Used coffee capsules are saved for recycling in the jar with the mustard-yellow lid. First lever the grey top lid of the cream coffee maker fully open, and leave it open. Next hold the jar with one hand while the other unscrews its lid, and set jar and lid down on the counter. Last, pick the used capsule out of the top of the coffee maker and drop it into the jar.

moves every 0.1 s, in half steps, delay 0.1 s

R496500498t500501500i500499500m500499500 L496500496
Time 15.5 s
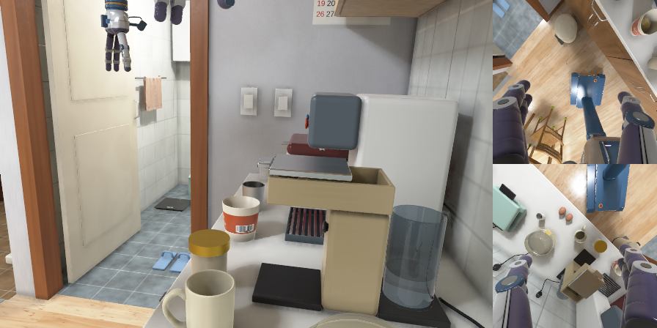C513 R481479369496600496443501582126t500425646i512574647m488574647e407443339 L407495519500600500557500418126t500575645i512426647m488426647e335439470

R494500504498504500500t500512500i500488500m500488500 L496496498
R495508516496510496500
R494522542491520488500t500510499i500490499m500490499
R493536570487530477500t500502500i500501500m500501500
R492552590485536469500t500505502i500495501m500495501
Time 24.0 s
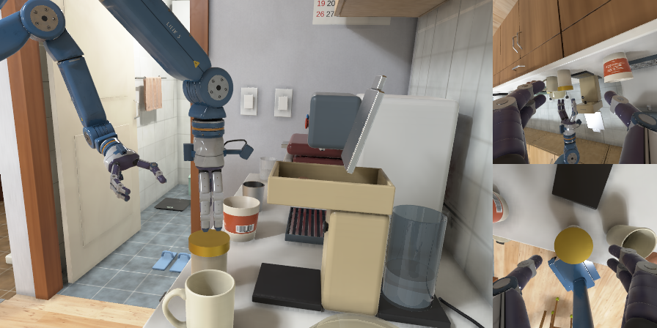C513 R481564418501600500512499401099t500441646i512558646m488558647e423454379 L433572478569548446567486573089t500554645i512448647m488448647e363468490

R496500498
R496498498500500500500
hold
hold
hold
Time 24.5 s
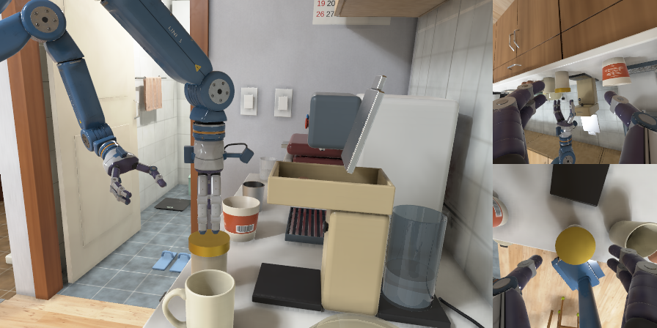C513 R481564418501600500510500401099t500441646i512558646m488558647e424455379 L433573478570548447566487574089t500554645i512448647m488447647e363468489

R498496494 L496496496
L494494494
hold
hold
hold
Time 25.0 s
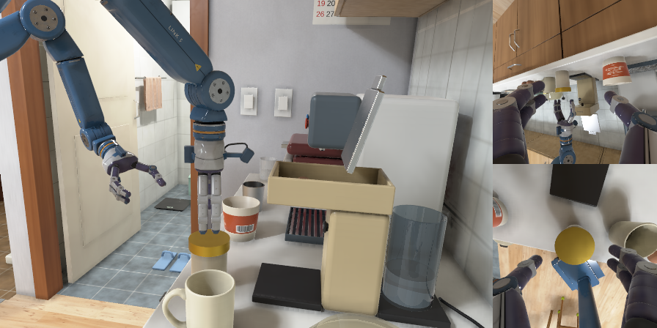C513 R481564418501600500510500401099t500441646i512558646m488558647e424454379 L433572477570548447566487574089t500554645i512448647m488447647e363467489

R496508496t500502500i500498500
R498518496t500507501i500494501m500496500
R498534496t500502500i500497500m500499500
R500544496500500502500t500507501i500494501m500495501
R498544494t500498500i500502500m500500499
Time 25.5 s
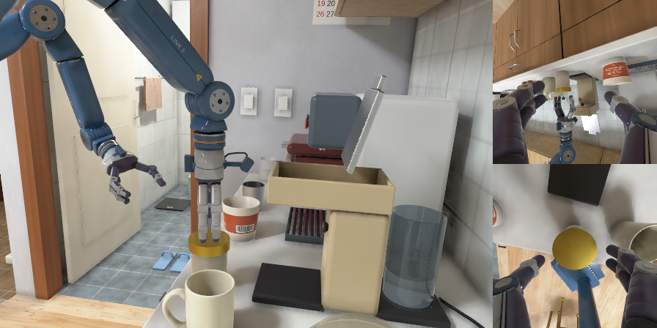C513 R481571418500600500511500401092t500446646i512554647m488555647e427458380 L432572477570548447566487574089t500554645i512448647m488447647e363467489

R498536496t500502500i500495500m500496500
R498524496t500508499i500489499m500490499
R496514496t500510500i500489500m500489500
Rt500509500i500488500m500488500
Rt500494500i500499500m500488500
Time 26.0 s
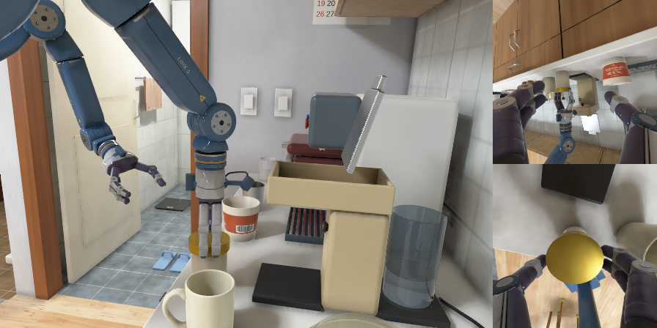C513 R481578418500600500511500401076t500452646i512545647m488545647e429461382 L432572477570548447566487574089t500554645i512448647m488447647e363467489

Rt500501500i500496500m500497500
Rt500514499i500489499m500491499
Rt500528497i500481498m500485498
Rt500529496i500480497m500482498
R498498496t500531495i500476496m500477497
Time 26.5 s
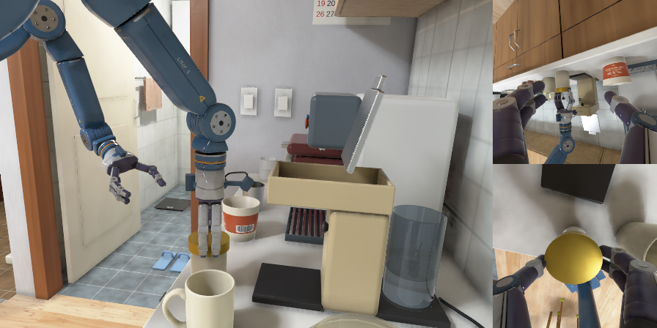C513 R481578418500600500511500401073t500452646i512542646m488542647e429461382 L432572477570548447566487574089t500554645i512448647m488447647e363467489

Ri500475496
R498498496
hold
hold
R498490496500502500500
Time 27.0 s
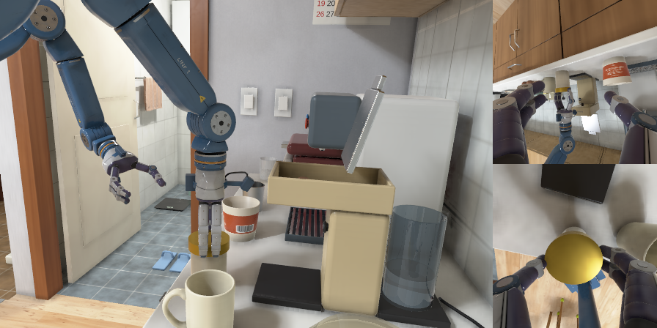C513 R481578418500600500511500401073t500452646i512542647m488542647e430461382 L432572477570548447566487574089t500554645i512448647m488447647e363467489

R496482500500504500500
R485472511502514502500
R473466529506528508500
R456466552509548514500
R441472571511566521500
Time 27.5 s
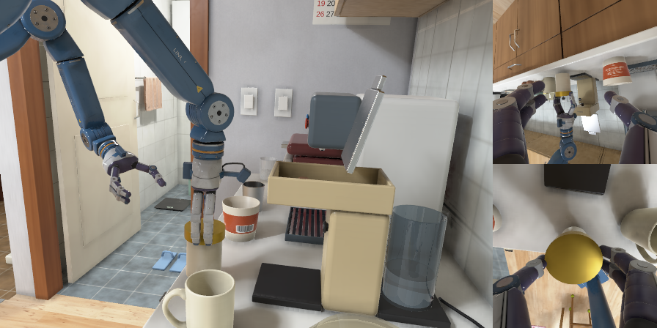C513 R476572424494600504488503401073t500452646i512542647m488542647e425458385 L433572477570548447566487574089t500554645i512448647m488447647e363467489

R430478585511576527500
R426482593513582531500 L498500496
R424484597513584533500 L502504492
R422486595512582535500 L511508486
R426486587510576535500 L523516477
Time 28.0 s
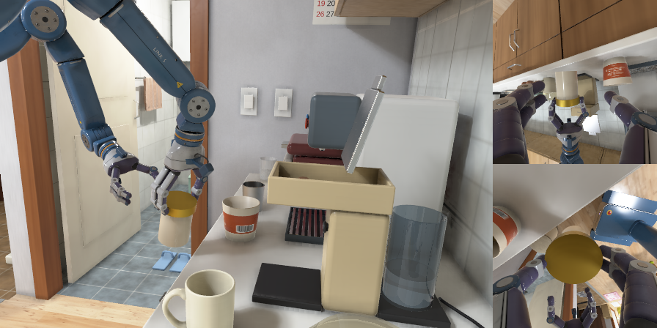C513 R457568450479595524423499436073t500452646i512542647m488542647e415457398 L434573476570548447566487574089t500554645i512448647m488447647e365469487

R437488575511564533500 L535524470
R454490552509546524500 L540528462
R471492531505526514500 L542528462t500494500i500505500m500505500
R483494513504512508500 L542528464t500488500i500511500m500511500
L538526466i500511500m500511500
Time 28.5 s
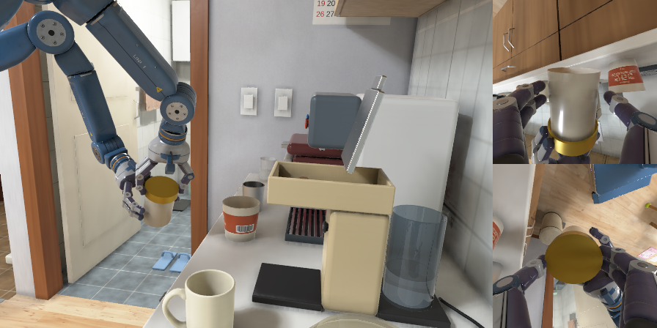C513 R447566463474589537406486469073t500452646i512542647m488542647e408458405 L446581468569549447566487574080t500549645i512452647m488452647e376477476

L525518473t500492500i500511500m500511500
L515510481t500496500i500511500m500511500
Lt500496500i500512500m500512500
L498498494t500490500i500512500m500512500
R494496498502500500500 L496498496498500500500t500488500i500513500m500513500
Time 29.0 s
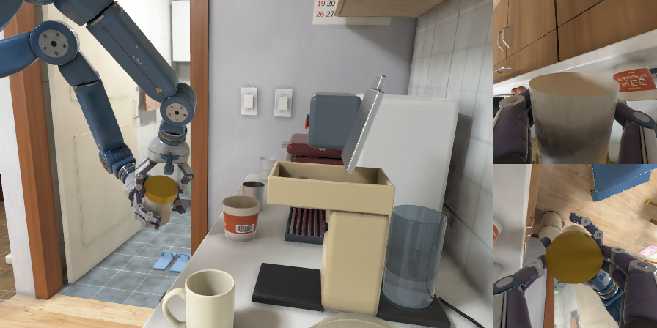C513 R447566463473589538406485469073t500452646i512542647m488542647e409458405 L450585464570548447566487574052t500538646i512469647m488469647e380481472

R494496498 Lt500488500i500513500m500513500
Lt500488500i500512500m500512500
Lt500499500i500501500m500503500
Lt500490497i500507497m500507497
Lt500480493i500515494m500514494
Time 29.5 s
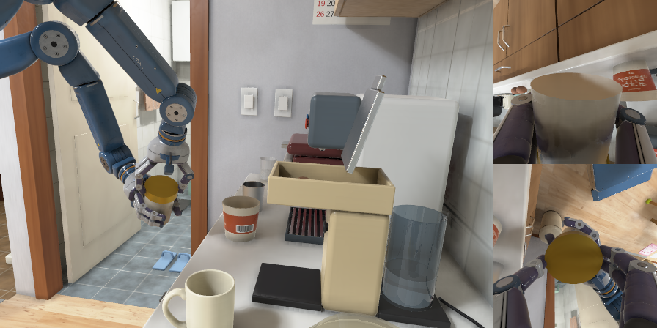C513 R447566463474588538406485469073t500452646i512542647m488542647e409458404 L450585464570548447565487575033t500529646i512478647m488479647e380481472

Lt500472489i500521492m500520492
Lt500475490i500518493m500517493
Lt500477491i500516495m500515495
Lm500513496
Lt500479492i500514496
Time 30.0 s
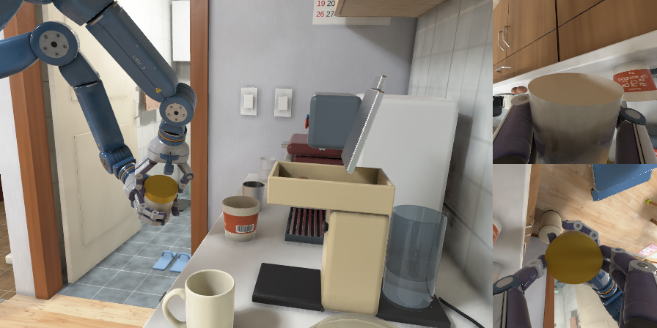C513 R447566463473588538406485469073t500452646i512542647m488542647e409458404 L450585464570548447566488574023t500524643i512483644m488484643e380482472

hold
hold
hold
R494496498502494498500
R494496498504486494500
